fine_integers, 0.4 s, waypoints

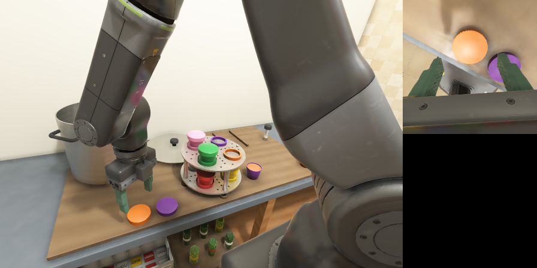R 392 232 84, 0 -1 -100, 57 -82 1, 72. Base. Camera 9 272 451, 78 -43 -45, -46 -89 7
39203,23164,8390,29883,9414,-76,7156,0,0,0

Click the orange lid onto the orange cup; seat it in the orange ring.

39259,23106,2495,29937,9427,32,7156,1,-1,0
